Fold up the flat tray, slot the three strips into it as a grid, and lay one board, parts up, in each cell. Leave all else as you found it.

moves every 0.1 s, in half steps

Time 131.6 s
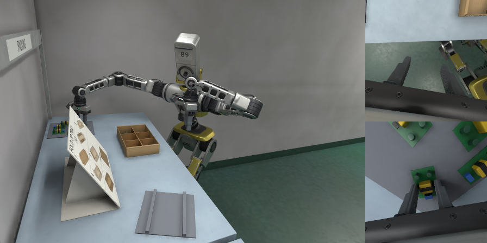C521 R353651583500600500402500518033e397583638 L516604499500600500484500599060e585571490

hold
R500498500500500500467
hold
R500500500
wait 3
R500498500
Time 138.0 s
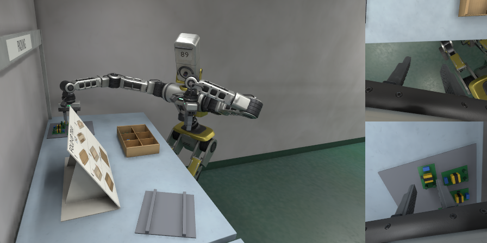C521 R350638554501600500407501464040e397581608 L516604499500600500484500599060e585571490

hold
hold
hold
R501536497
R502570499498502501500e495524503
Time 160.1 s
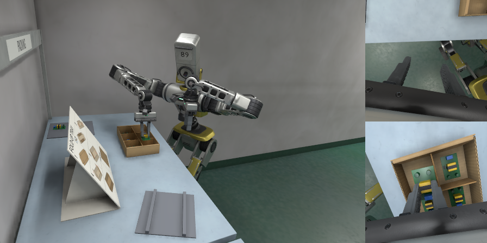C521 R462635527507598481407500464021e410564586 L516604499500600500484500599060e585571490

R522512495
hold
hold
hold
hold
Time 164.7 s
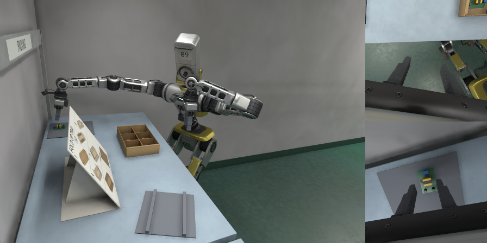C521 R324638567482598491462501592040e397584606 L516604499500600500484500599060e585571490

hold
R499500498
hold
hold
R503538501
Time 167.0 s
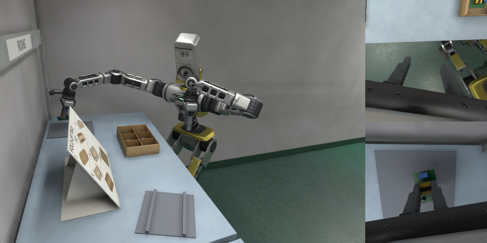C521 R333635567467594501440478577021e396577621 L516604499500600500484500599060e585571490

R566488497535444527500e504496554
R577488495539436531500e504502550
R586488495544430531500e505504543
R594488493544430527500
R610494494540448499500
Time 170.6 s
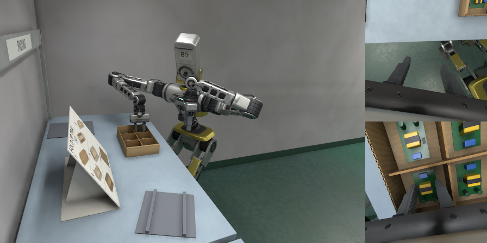C521 R449652564507599486409500458036e395581622 L516604499500600500484500599060e585571490

R500470500500500500504
R500442500e507466512
R499418498500500500510
R493416488
R484424474500500500510
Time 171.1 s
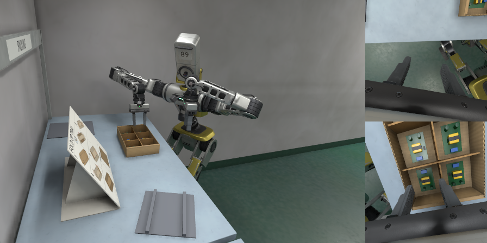C521 R448635563507599485409500458050e397573626 L516604499500600500484500599060e585571490

R477414460
R474398451500500500510
R479386457e517452477
R489382472e520448483
R512384501e522450495
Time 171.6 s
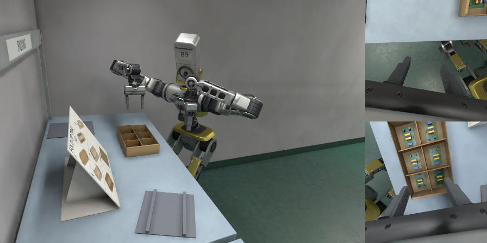C521 R443603553507599485409500458070e401562622 L516604499500600500484500599060e585571490

R533390532
R546394548
R549400553
R540418546
R529442532e521468509
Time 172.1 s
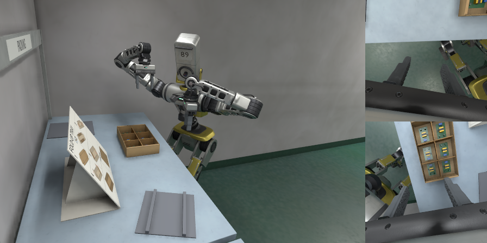C521 R455577566507599485409500458070e407551625 L516604499500600500484500599060e585571490

R516470517
hold
R500500500
hold
hold
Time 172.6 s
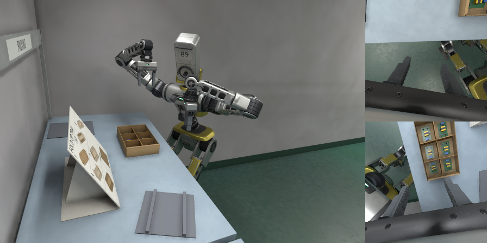C521 R456574567507599485409500458070e409548626 L516604499500600500484500599060e585571490

hold
hold
hold
hold
hold
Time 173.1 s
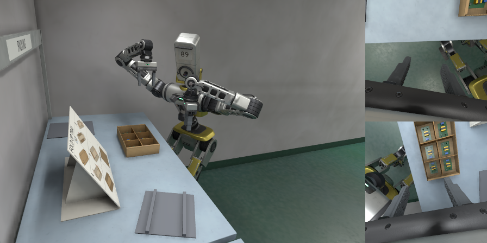C521 R456574567507599485409500458070e409548626 L516604499500600500484500599060e585571490

done
